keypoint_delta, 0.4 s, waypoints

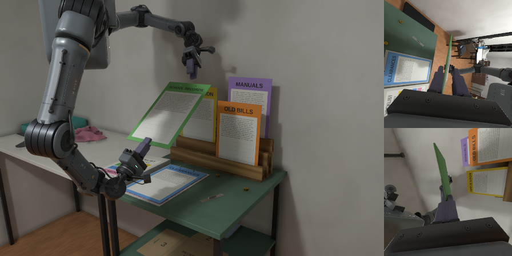R -167 349 1091, 49 -58 65, 34 81 47, 2. L -3 126 1332, -5 62 -79, -40 -73 -55, 24. Base. Camera 595, 0 26 96, 100 1 0

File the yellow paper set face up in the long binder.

R476529506521559530512556520 L500494559524550534533530547 B500500500
